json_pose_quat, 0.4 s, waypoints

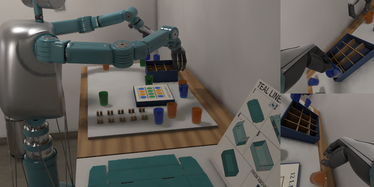R 693 -227 113, 4 -5 -100, 83 55 1, 14, tips 15 32 124, 22 61 125, 4 61 125. L 673 70 153, -2 0 -100, -92 38 2, 0, tips 15 -40 124, 22 -51 126, 5 -52 125. Base. Camera -140 -1726 613, 36 87 -34, 92 -39 -3
{"right": {"position": [0.693, -0.227, 0.113], "rotation": [0.031, 0.473, 0.881, -0.011], "gripper": 0.014, "thumb": [0.015, 0.032, 0.124], "index": [0.022, 0.061, 0.125], "middle": [0.004, 0.061, 0.125]}, "left": {"position": [0.673, 0.070, 0.153], "rotation": [0.007, 0.556, -0.831, -0.004], "gripper": 0.000, "thumb": [0.015, -0.040, 0.124], "index": [0.022, -0.051, 0.126], "middle": [0.005, -0.052, 0.125]}, "base": [0.000, 0.000, 0.000]}

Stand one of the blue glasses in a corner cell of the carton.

{"right": {"position": [0.696, -0.273, 0.101], "rotation": [0.001, 0.544, 0.839, 0.001], "gripper": 0.013, "thumb": [0.015, 0.033, 0.124], "index": [0.022, 0.062, 0.125], "middle": [0.004, 0.060, 0.125]}, "left": {"position": [0.693, 0.074, 0.145], "rotation": [0.002, 0.567, -0.823, -0.006], "thumb": [0.017, -0.052, 0.120], "index": [0.021, -0.042, 0.122], "middle": [0.004, -0.049, 0.123]}}
